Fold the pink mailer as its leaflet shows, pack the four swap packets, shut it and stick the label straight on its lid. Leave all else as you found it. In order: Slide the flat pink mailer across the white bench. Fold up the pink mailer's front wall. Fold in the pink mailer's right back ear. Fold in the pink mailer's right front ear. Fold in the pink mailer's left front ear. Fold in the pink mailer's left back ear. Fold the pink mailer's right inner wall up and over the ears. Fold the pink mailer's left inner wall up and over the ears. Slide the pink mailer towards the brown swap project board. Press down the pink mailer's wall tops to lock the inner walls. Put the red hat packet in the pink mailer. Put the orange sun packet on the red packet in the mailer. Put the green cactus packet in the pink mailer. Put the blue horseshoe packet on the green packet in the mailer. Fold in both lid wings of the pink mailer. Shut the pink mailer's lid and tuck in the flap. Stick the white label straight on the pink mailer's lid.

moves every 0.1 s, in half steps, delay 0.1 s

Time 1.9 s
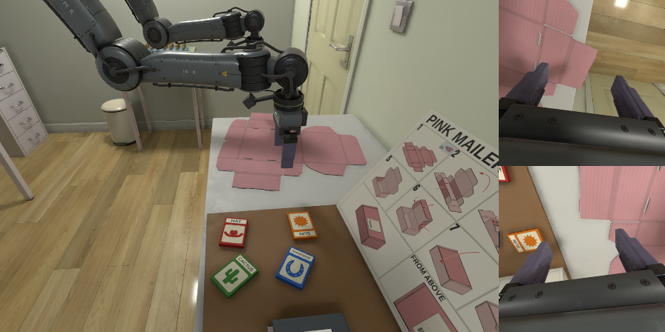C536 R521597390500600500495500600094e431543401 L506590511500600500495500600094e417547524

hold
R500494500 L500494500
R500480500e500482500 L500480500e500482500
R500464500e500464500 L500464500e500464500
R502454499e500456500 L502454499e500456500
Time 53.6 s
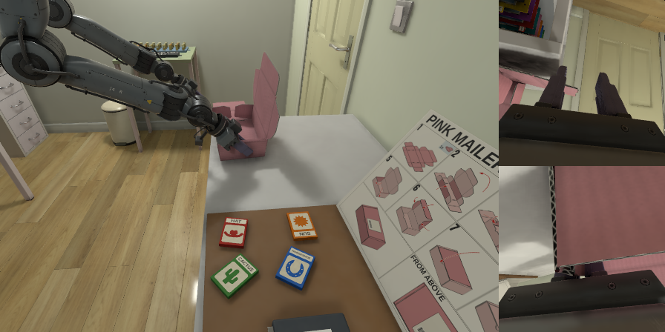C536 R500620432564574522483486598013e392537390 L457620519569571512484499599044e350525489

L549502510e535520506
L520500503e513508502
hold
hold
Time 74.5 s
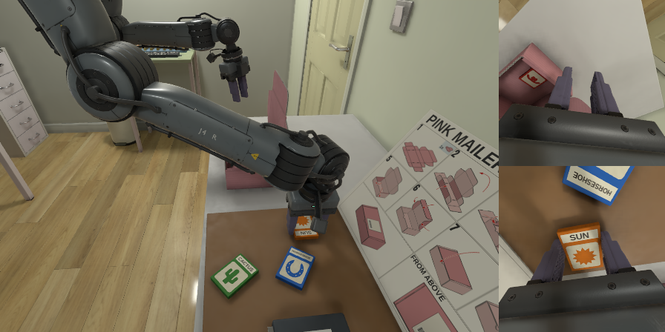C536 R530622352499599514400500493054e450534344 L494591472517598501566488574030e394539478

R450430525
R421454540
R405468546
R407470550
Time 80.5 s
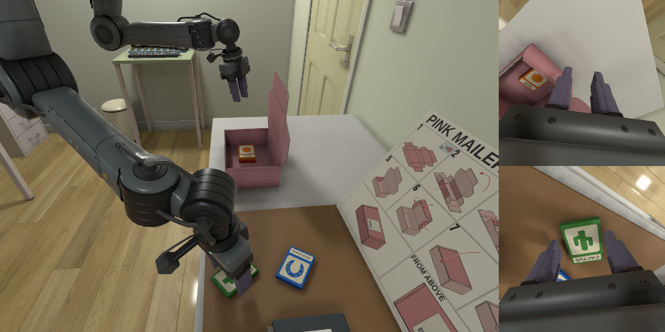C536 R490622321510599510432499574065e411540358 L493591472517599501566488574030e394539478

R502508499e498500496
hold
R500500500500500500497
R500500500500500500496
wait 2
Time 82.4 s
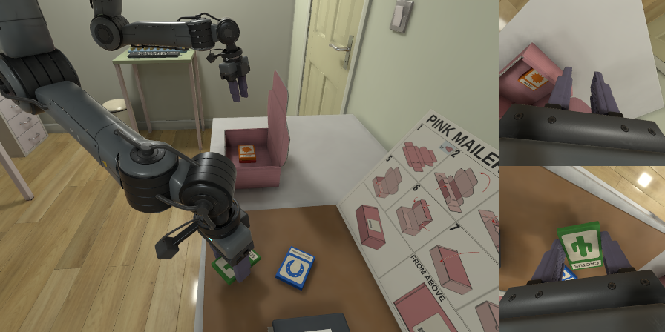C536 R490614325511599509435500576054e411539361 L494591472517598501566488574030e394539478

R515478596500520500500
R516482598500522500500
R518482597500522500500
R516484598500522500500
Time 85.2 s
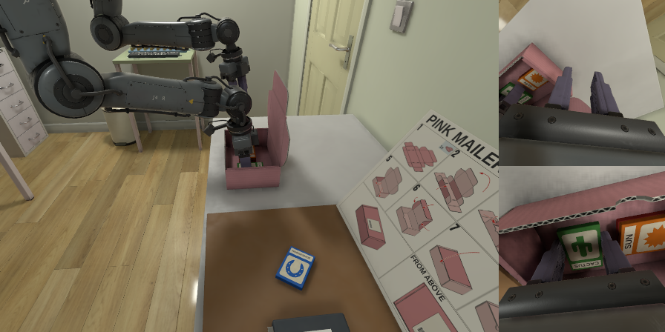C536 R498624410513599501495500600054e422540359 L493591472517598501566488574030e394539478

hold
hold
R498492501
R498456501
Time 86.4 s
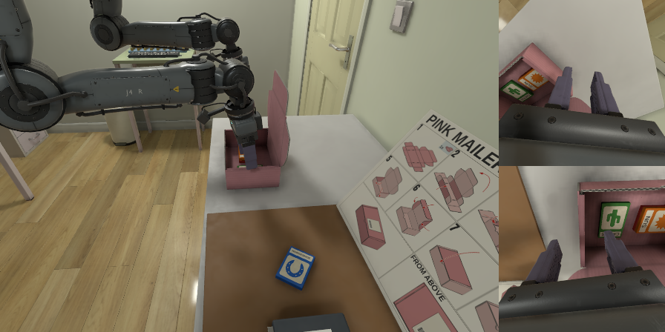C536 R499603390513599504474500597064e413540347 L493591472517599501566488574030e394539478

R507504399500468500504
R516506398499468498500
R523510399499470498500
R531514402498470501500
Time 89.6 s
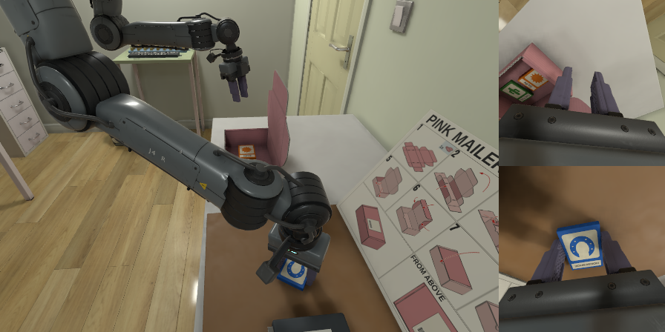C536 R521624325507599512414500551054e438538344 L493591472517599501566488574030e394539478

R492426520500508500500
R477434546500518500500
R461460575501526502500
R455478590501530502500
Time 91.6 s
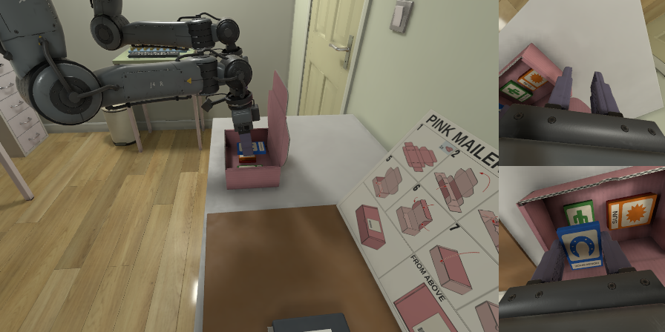C536 R499605410514599500495500600054e424540352 L494591472517598501566488574030e394539478

hold
R499544503
R499584503
R496586502
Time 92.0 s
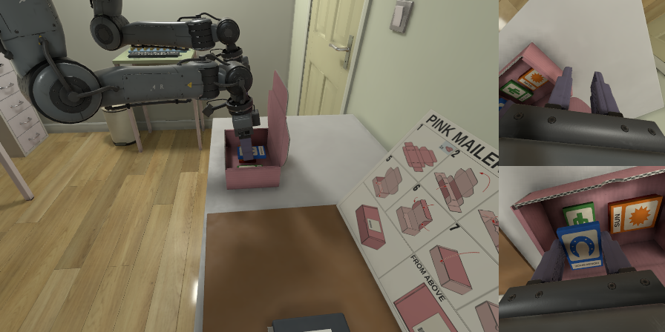C536 R499611410514599500495500600054e423540354 L494591472517598501566488574030e394539478

R500562500500500500510
R501534497
hold
hold
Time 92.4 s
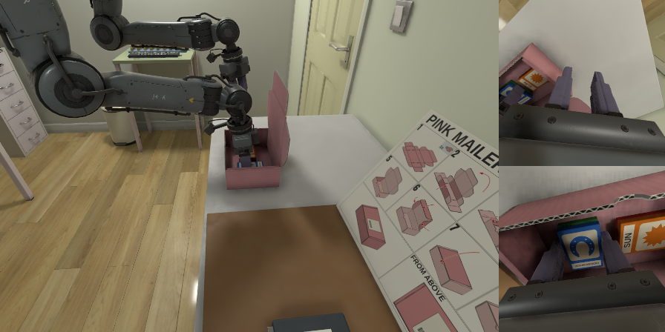C536 R498623410513599500495500600058e422540360 L493591472517598501566488574030e394539478

hold
hold
R500492500
R500456500
R502418499500498500497
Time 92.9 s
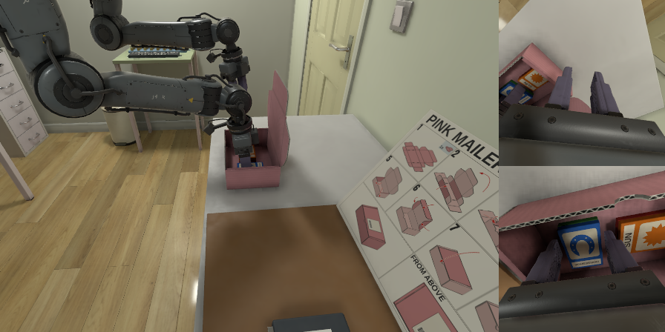C536 R498622410514599501495500600064e422540359 L493591472517599501566488574030e394539478

R502406492499492498500
R503412485496484497500
R503432476495474498500
R505454470495468498500 L504498498500502500500
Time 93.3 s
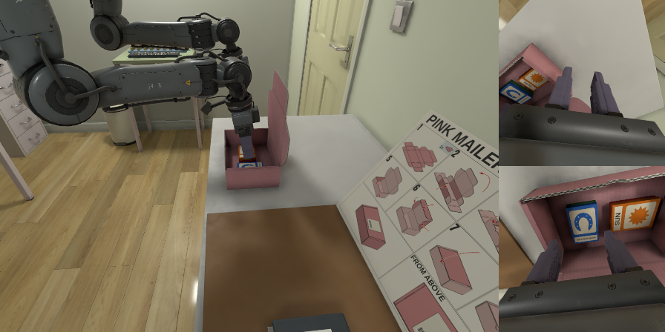C536 R499603409515599501489501599064e424540350 L493591472517599501566488574030e394539478

R505466468495466498497 L514488492502514499500
R506468469494464497500 L529476487502528499500
R508468468494464497497 L539470484500534500500
R505470468494466497500 L538472482500534500500
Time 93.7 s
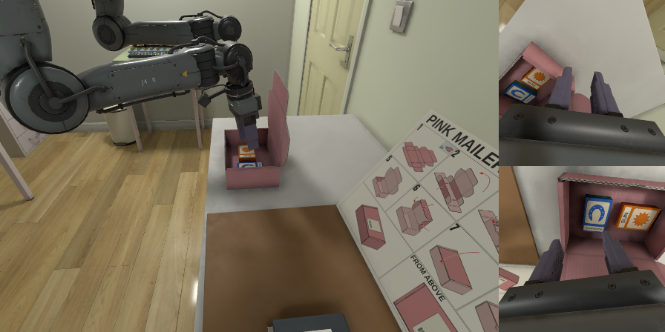C536 R500594402517599500464506593058e423540343 L497589470518598500573487567030e397539478

R506472469494466497497 L535472481500534500500
R508472473494466497500 L534472482501534502500
R512472476495466498497 L535472481503534501500
R513474477496464500500 L536472483502534499500
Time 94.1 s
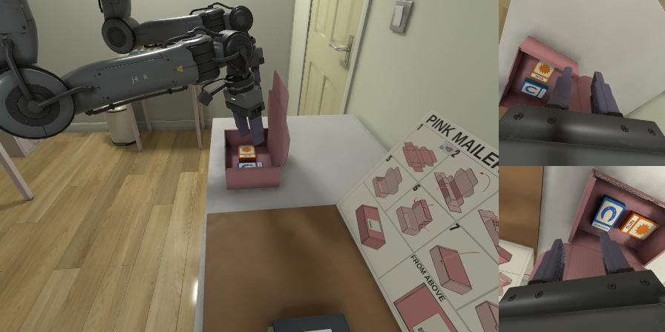C536 R501588396519598501441511580052e420539339 L505582466516599495588488545030e406540472

R516476480497464499497 L536470483500534500500
R520476482497466499500 L536470483500534500500
R524478485497466499497 L536470483500534500500
R526480489497464499500 L533474485500532500500
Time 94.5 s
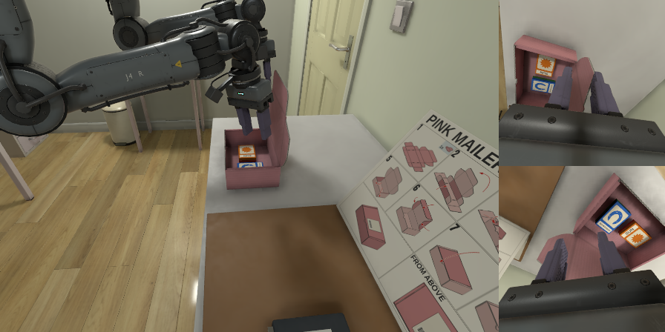C536 R505582391519598503422513561046e417540344 L513576462515599492597487521030e416540468

R527482488497464499497 L521484489500520500500
R528484489498466501500
R528486492498466501497
R528484494498464501500
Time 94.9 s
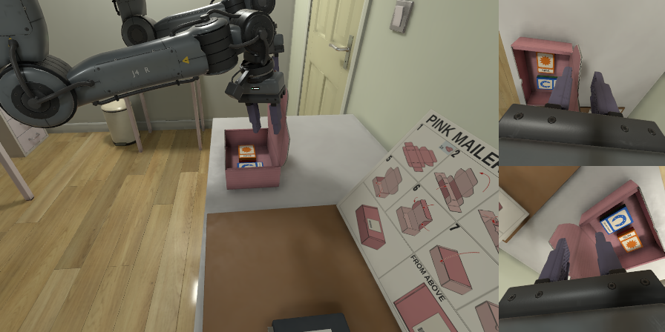C536 R511578388518598507408514537040e418540353 L517572460513599490599487505030e422539465

R530482493498464501497
R531484495498464501500
R530484493498466501497
R528484492498468501500
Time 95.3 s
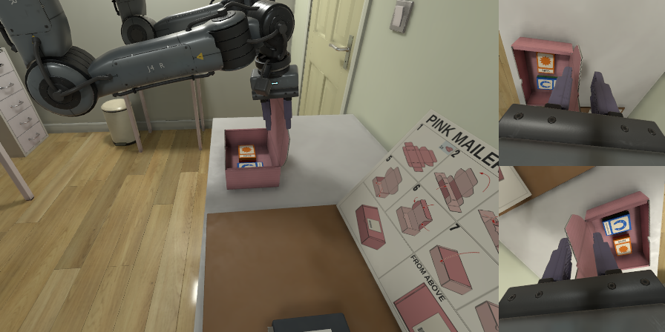C536 R517574387515598510401514511034e423540362 L517572460513599490599487506030e422539465

R518490495498480501500
hold
hold
R500500500500500500500
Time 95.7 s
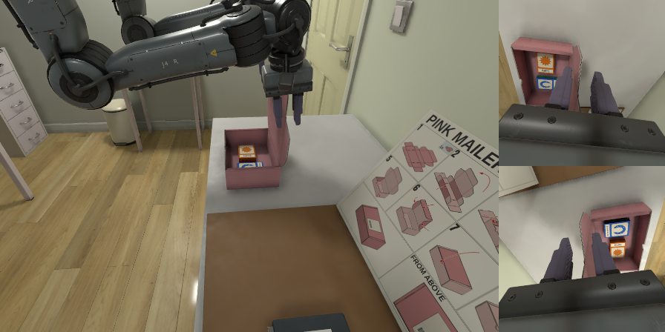C536 R521572386512599512401513495031e428539367 L517572460513599490599487506030e422539465

hold
hold
hold
Le500502509
hold
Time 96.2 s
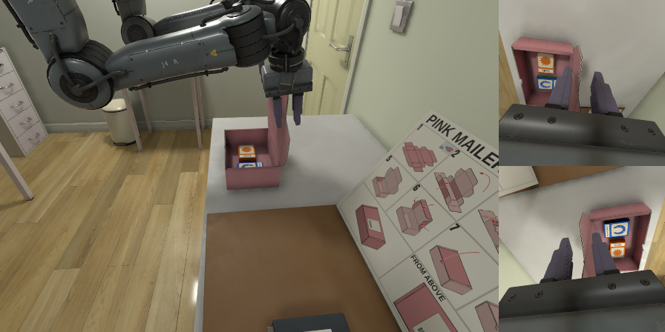C536 R521572386512599512401513495031e428539367 L517572460513599490599487506030e422539465

Le500502513
Re499502489
hold
Re500502479
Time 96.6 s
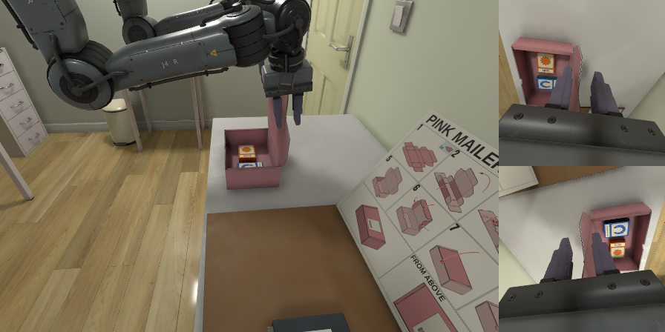C536 R521572386512599512401513495031e428539366 L517572460513599490599487506030e422539467

hold
R500504500501500502500e506502486 L502504499499500503500
R505522504505500513500 L505520497495500512500
R508536507508500523500 L508536494491502521500
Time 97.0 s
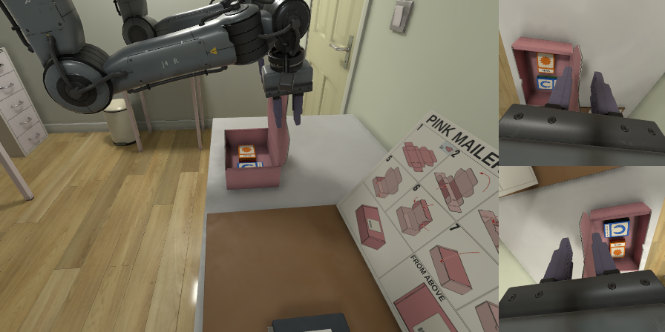C536 R521573386512599512401512495031e428539363 L517573460512599489599488506030e422539467

R506544511510500524500 L507544492487502523500
R498544510510500519500 L500544491487500518500
R496528505506500511500 L496528493492500511500
hold
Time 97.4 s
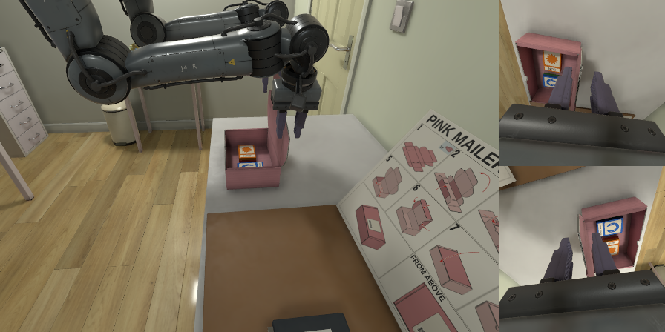C536 R522582388495598519400496495031e435537370 L518582458497598481600504505030e430537461

hold
R500500500500500500469 L500500500500500500470
hold
hold
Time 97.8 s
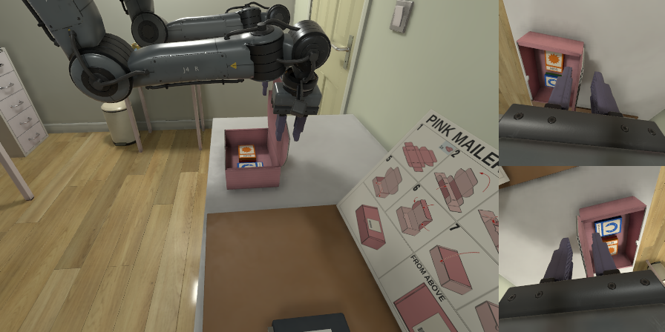C536 R522583388494598520400495495031e435537371 L518583458496598480600505505030e431537461

hold
hold
hold
hold
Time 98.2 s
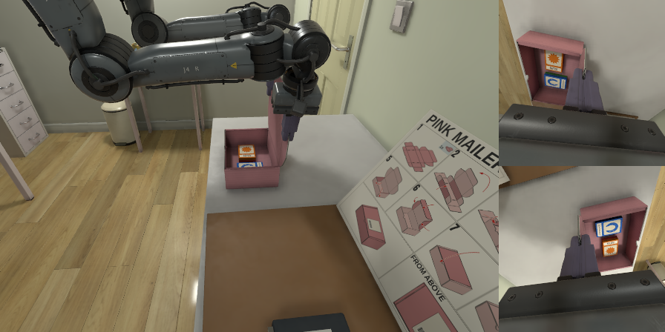C536 R522583388494598520400495495002e435537371 L518583458496598480600505505002e431537461

hold
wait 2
R491500500499514498500 L491500500501484497500
R485500501499530494500 L483500498502468495500
R479500500499536494500 L478500498501464493500
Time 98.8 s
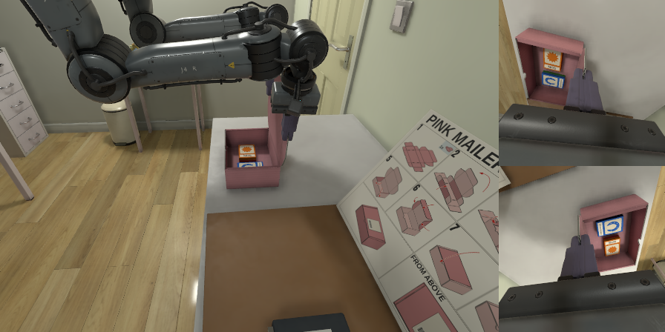C536 R521583388497598520400496503002e434537370 L517583458499598480599504513002e429537461

R482500500499536494500 L482500496502464495500
R486500503500538496500 L486500496501464497500
R488500504500538500500 L488500495500462500500
R491500505500538500500 L490500494500462500500
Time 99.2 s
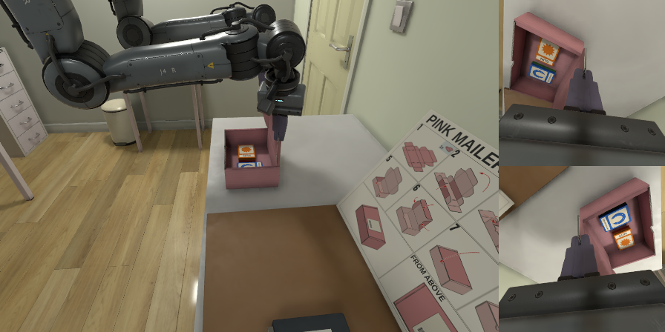C536 R517583388506598519405500530002e425539368 L513583457508598482592500540002e420539461

R489500506500538500500 L492500493500462500500
R489500506500536500500 L492500493500464500500
R490500507500536500500 L492500493500464500500
R490500507500538500500 L491500491500464500500
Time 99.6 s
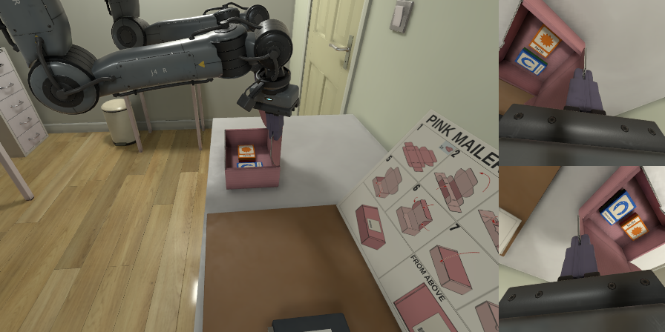C536 R515583389511598517417500556002e421540364 L512583456513598484577500564002e416539464

R490500507501538502500 L491500491500462500500
R491500509501536502500 L493500490501462502500
R494500510500536500500 L495500491500464500500
R494500510500536500500 L494500489500464500500
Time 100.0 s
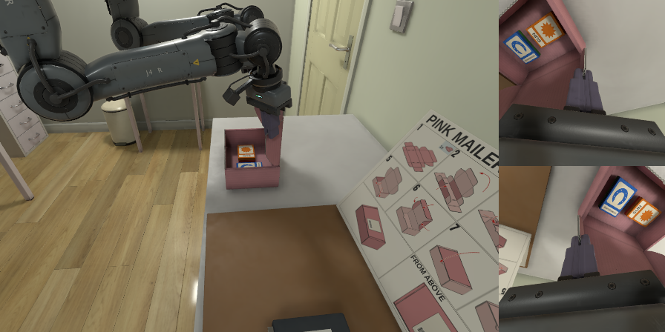C536 R513583391515598513436500577002e420540358 L510583454517598489556500583002e413540469

R493500508500536500500 L494500489500464500500
R492500511499536498500 L494500489499464498500e510500531
R492500511501536497500 L493500488499464498500e512498530
R492502511501536497500 L493502488498464496500e508498528
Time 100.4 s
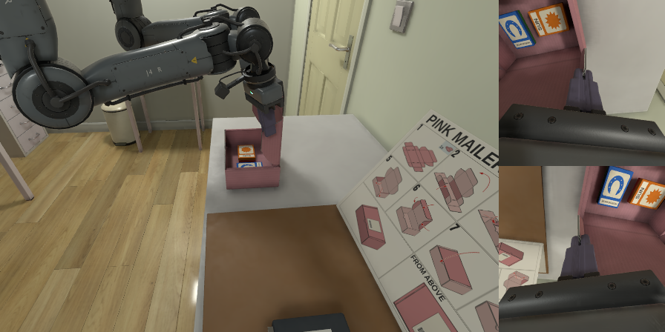C536 R512583393520598508460501592002e423540350 L508583452520598494530500595002e413540475

R492502511503536496500 L494502489500464496500e509498525
R494502510503536496500e527496479 L495502487500464496500e512498527
R492502511502534495500e532494476 L493504488499466494500e510498524
R489504508503528489500e515496474 L488504490498472488500
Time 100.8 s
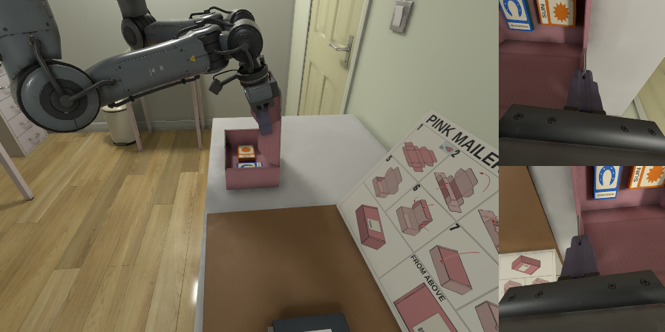C536 R510583395525597503487500599002e427539344 L507583449525597500503499600002e416540482

R483508507504522482500 L482508492497478481500
R474514503502512474500 L475514495499488473500
R470518498503502467500 L471518497501498468500
R467520497502498465500 L468522499502502465500
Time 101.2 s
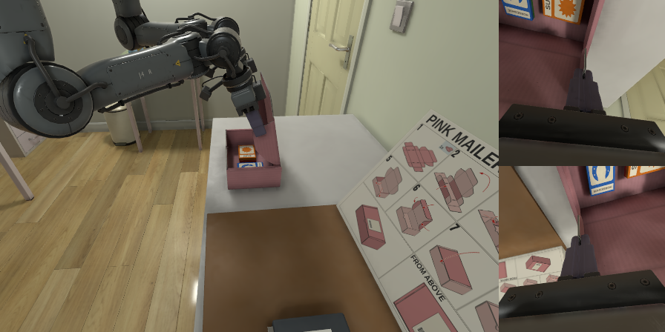C536 R506585396540591501500499600002e427539338 L503585448540591503490501600002e409540484

R470522498501498463500 L469524501503502462500e397482503
R474526498501498463500e455488467 L473526501503502464500
R477528499501498463500 L478530501503502464500
R478530498501498463500 L477532499503502464500
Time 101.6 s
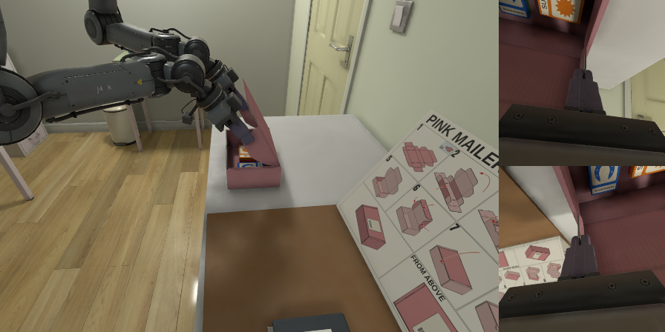C536 R500590396564576503498498600002e413537331 L497590448564577504492501600002e387537484

R478530498502500465500 L477532499502502465500
R478530498500500466500 L477532499502502465500
R481528499501500468500 L479530500503502467500
R488516499500500479500 L486518499500500479500
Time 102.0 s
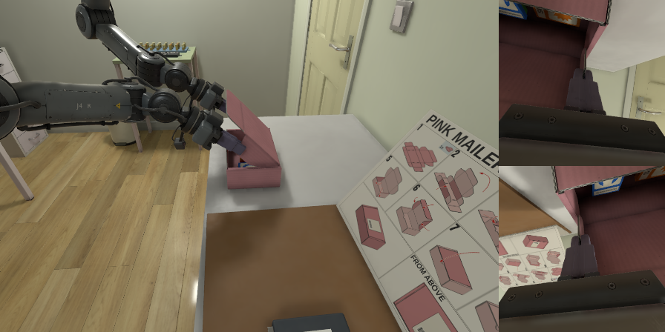C536 R495597396583556504496499600002e407536329 L492597447583556505494501600002e379533488

hold
L500502500500500500500
hold
hold
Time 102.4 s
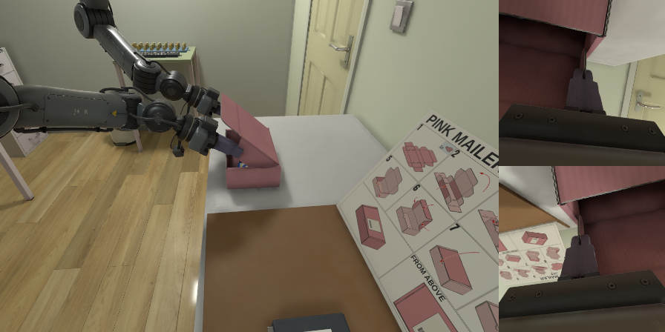C536 R494598396586551504496499600002e405536330 L491598448586551505493501600002e378533488

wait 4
R501498497500500500512
hold
R499500498
hold
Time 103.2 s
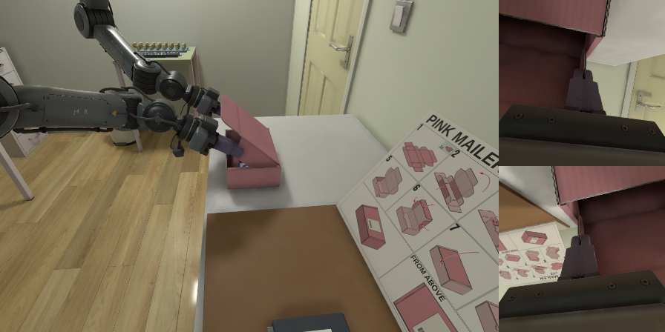C536 R494598395586551504495499600002e406536330 L491598447586551505494501600002e378533488

hold
hold
R484492500
R458474498
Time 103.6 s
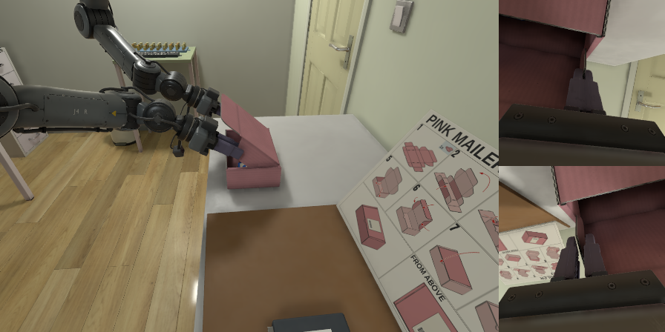C536 R494598395586551504496499600014e405536330 L491598447586551505494501600002e378533488

R441460500502498508493e471486472
R440456503506494520500
R445456502508492528500
R443456503507490530500
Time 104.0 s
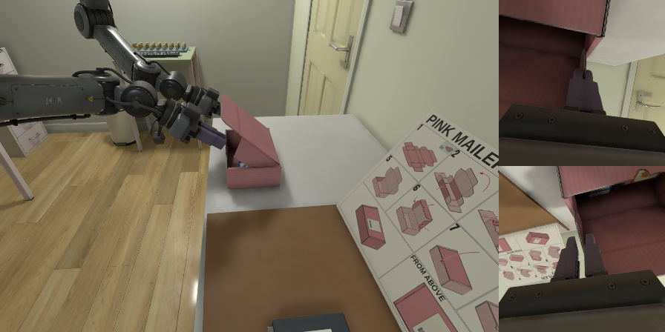C536 R482589395580559508493495600014e400533324 L491598447586551505494501600002e378533488

R453456509507490530500
R467456515509490529500
R489454526509490529500
R510452536508490532500
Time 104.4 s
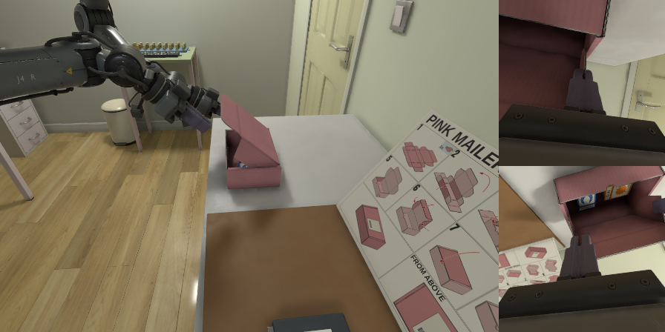C536 R472580398564575518487487598003e396529317 L491598447586551505494501600002e378533488

R530458543509490529500
R542472541509490529500
R542490527506492524500e496514543
R528510510502496512500e459506547
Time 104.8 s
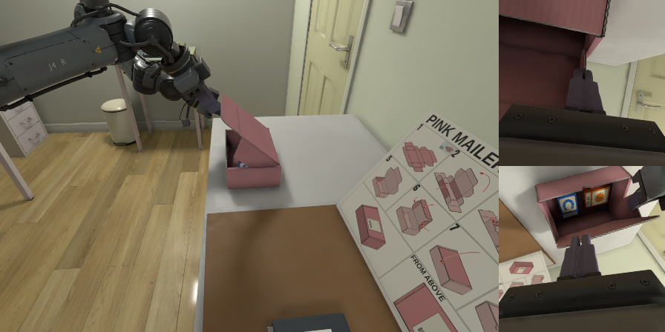C536 R480572406544585527484478596003e403533323 L491598447586551505494501600002e378533488

R510520502 L500500500500500500512
R504514500
hold
hold
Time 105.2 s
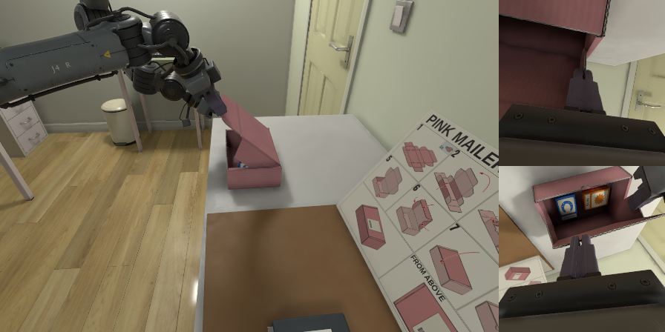C536 R482574407541587528484477596003e397534330 L491598447586551506493500600002e378533488

hold
hold
L488492504500504500500
L465476512502510504500
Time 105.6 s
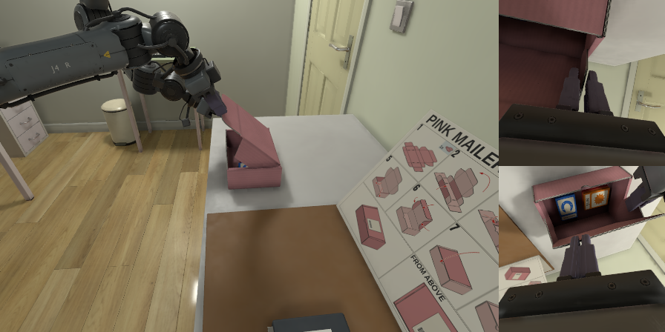C536 R482574407541587528484477596003e397534330 L491598447586551505494501600014e378533488

L459470524506518506500
L476480536508526511500
R501500502 L505492543508530516500
L530500543508530519500
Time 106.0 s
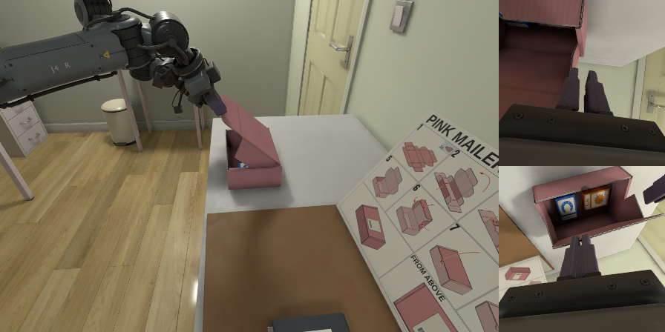C536 R482574407541587528484477596003e397534330 L484593453582557494510496599014e374528501

L542506536507528521493
L549508528508528523500
L552506517510528522500
L553506506513530520500
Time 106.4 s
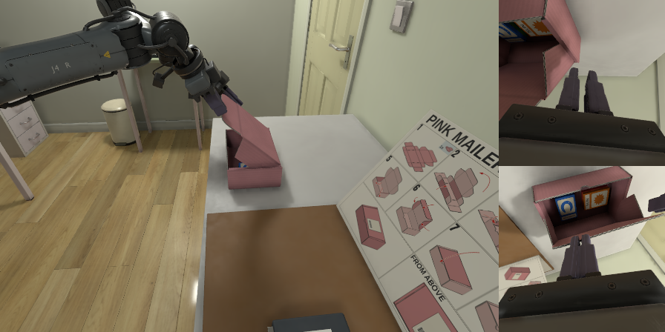C536 R482574407541587528484477596003e397534330 L494594460569570482532493595007e385524518

L554506496514530518500
L553506490516530517500
L553506485517530516500
L555506484517530516500
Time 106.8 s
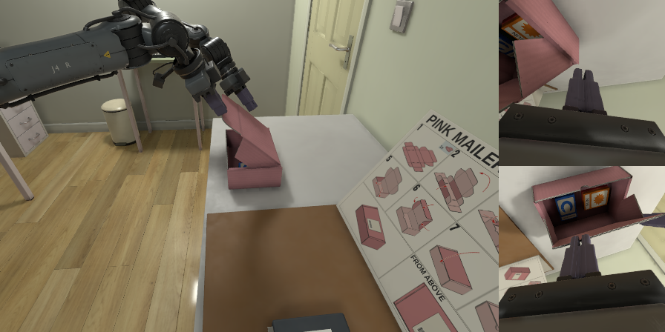C536 R482574407541587528484477596003e397534330 L506596459555580477553488584003e402526522

L554506482517530516500
L550506480517530516500
L544508472517530516500
L540510465518530513500
